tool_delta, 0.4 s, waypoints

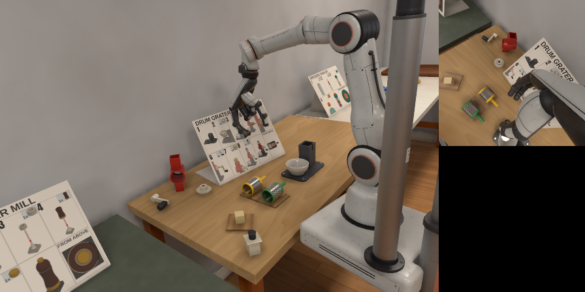R 94 406 1164, 39 87 -30, -76 49 42, 72, tips 21 20 177, 34 113 178, 9 113 178, -14 57 94, -31 55 85. Base. Camera 1480, -4 37 93, 99 11 0

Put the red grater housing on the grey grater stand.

R574595413490502555501t500500500i500500500m500500500r500500500l500500500 B500500500
